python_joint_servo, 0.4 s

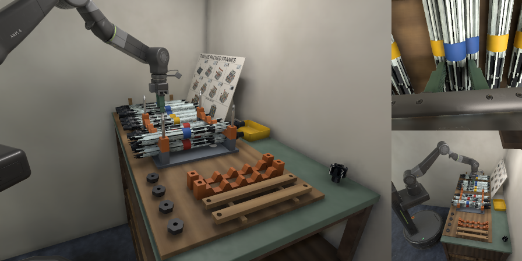R joints 14 65 50 0 64 30, 697 -230 64, 0 0 -100, -70 -72 0, 37. Torso joints 443. Base. Camera -151 -734 343, 87 34 -37, 37 -93 1
arm.servo_j([0.249, 1.138, 0.880, -0.002, 1.124, 0.523])
arm.gripper.move(0.037)
torso.move(0.443)
base.move(0.000, 0.000, 0.000)

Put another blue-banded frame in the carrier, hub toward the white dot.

arm.gripper.move(0.000)
